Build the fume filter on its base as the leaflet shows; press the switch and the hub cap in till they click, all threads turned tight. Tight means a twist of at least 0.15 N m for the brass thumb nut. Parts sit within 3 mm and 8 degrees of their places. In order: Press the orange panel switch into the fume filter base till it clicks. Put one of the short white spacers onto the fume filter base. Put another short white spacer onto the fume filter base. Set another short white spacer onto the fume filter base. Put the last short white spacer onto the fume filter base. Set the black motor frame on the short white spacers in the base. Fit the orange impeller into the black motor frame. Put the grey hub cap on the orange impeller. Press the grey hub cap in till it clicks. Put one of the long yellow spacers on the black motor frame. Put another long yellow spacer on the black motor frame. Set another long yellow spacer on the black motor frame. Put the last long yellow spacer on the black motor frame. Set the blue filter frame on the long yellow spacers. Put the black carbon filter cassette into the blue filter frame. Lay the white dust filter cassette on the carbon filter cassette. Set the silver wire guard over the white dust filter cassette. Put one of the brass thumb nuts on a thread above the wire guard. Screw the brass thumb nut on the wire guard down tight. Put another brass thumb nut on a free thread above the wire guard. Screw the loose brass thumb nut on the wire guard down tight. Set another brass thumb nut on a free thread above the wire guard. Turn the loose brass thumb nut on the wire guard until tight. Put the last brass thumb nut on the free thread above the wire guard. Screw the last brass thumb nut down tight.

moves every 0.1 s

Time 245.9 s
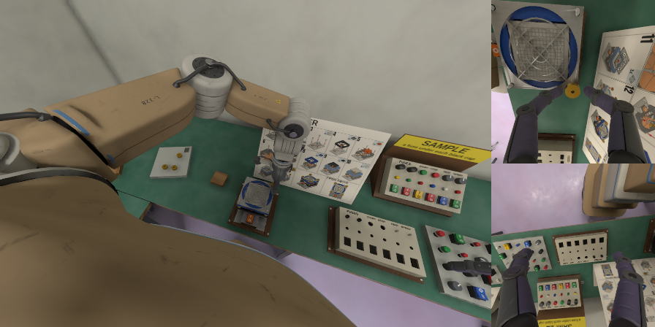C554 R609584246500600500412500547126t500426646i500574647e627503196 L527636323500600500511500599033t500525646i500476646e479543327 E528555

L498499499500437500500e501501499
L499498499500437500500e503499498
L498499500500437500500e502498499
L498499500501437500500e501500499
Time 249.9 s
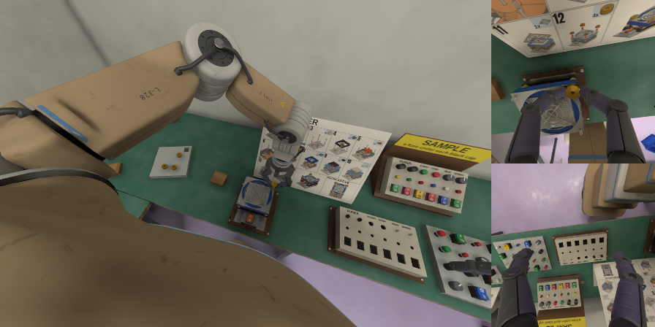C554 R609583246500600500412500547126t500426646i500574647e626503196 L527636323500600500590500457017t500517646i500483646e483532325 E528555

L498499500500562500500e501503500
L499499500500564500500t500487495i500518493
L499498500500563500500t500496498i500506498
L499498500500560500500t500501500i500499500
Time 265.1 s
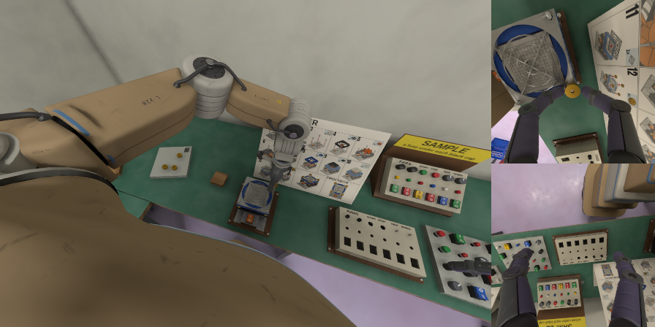C554 R609584246500600500412500547126t500426646i500574647e627503196 L527637323499600500544500590025t500520646i500479646e479543327 E528555

L498499499500463500500t500495500i500504500
L499498500500485500500t500495500i500504500
Lt500499500i500504500
Lt500495498i500507498
L498499499t500486494i500520492
Lt500478489i500530484
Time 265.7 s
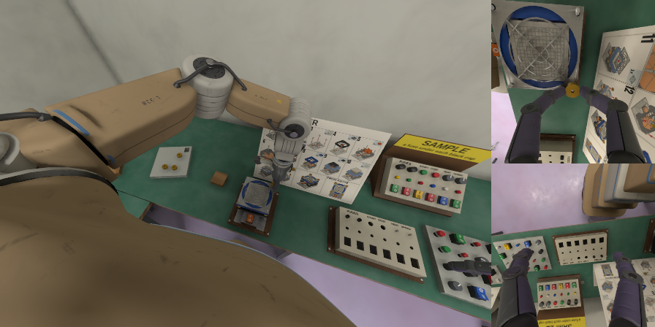C554 R609584246500600500412500547126t500426646i500574647e627503196 L527637324499600500522500597018t500517646i500482646e479543327 E528555

L498499499500508499500t500477488i500532482
L499498499500522499500t500476489i500533483
L499498499500525500500t500477489i500532483
hold
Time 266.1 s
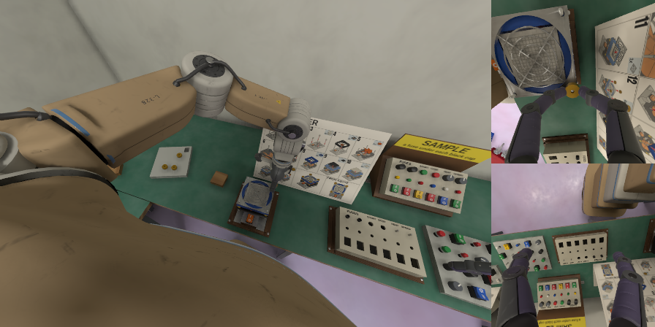C554 R609584245500600500412500547126t500426646i500574647e627503196 L527637323500600500544500590016t500516645i500483646e479542327 E528555

L498498499500505500500
hold
hold
L498498500500515500500
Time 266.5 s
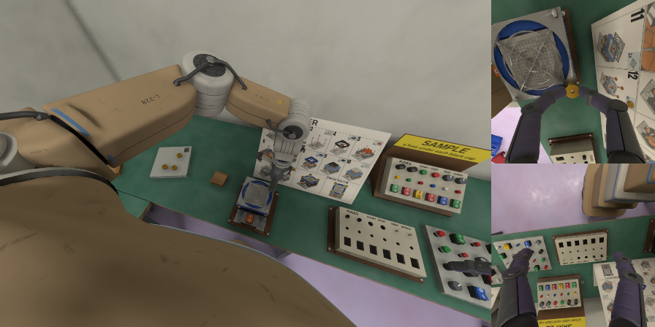C554 R609584246500600500412500547126t500426646i500574647e626503196 L527637323500600500547500588017t500516645i500483646e479542327 E528555

L498498500500531500500
L498498499500539500500
L498498499500537500500
L498498500500524500500
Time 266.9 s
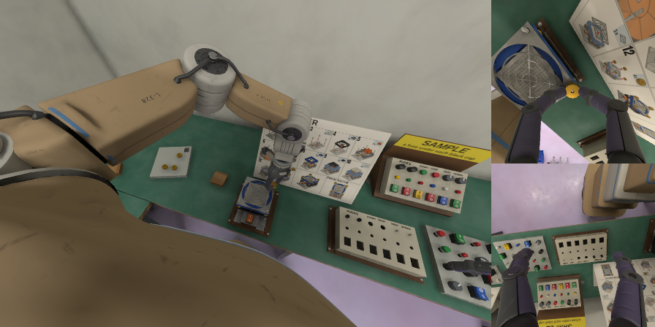C554 R609584246500600500412500547126t500426646i500574647e626503196 L527637323499600500582501557017t500516645i500483646e480539326 E528555

hold
hold
hold
Lt500488495i500518493
L498497500t500501500i500501500
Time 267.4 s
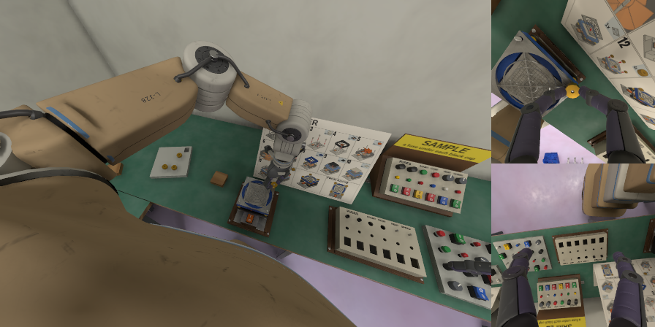C554 R609584246500600500412500547126t500426646i500574647e626503196 L527637323499600500587501550018t500517646i500482646e481539326 E528555

Lt500502500i500498500
Lt500504500i500496500
Lt500505500i500495500
Lt500505500i500495500
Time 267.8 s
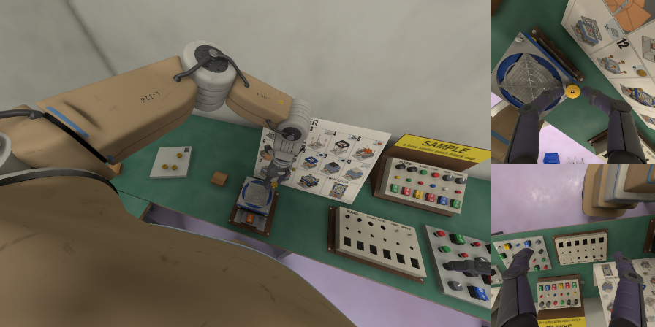C554 R609584246500600500412500547126t500426646i500574647e627503196 L527636324499600500587501550028t500522646i500478646e481538326 E528555

Li500498500
Li500499500
L498496499
L497492499
L493487501500499499500
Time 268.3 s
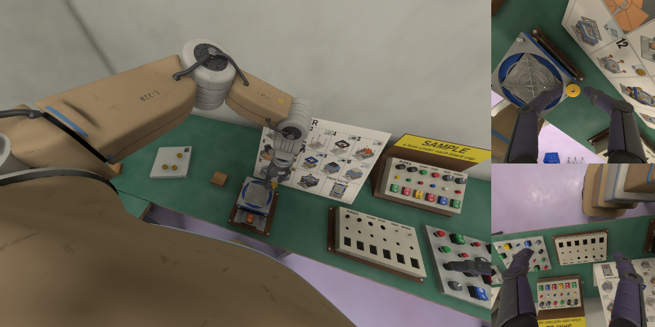C554 R609584246500600500412500547126t500426646i500574647e627503196 L526635323499600500587501550032t500524646i500476646e480538327 E528555

L485483503500497499500
L472484506500495500500t500501500i500499500e477485514
L457490510500492500500
L445495514500489500500
